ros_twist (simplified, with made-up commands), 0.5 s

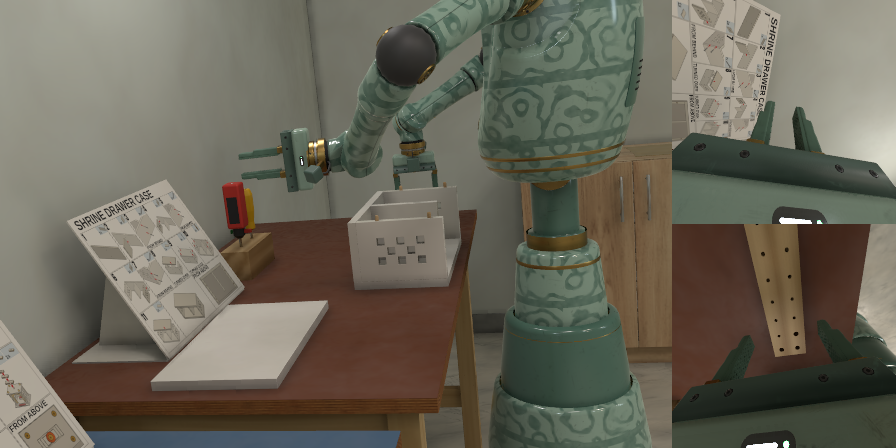R 394 -355 894, -1 -1 -100, -98 -20 1, 86. L 515 386 1112, 96 27 -1, 1 0 100, 26. Base. Camera -166 1721 1297, 35 -91 -21, -93 -34 -11

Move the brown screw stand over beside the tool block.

right_twist: {linear: {x: 0.002, y: -0.007, z: -0.013}, angular: {x: -0.01, y: 0.00, z: -0.12}}
right_gripper: {position: 0.086}
left_twist: {linear: {x: 0.000, y: 0.000, z: 0.000}, angular: {x: 0.00, y: 0.00, z: 0.00}}
left_gripper: {position: 0.026}
cmd_vel: {linear: {x: 0.000, y: 0.000}, angular: {z: 0.000}}
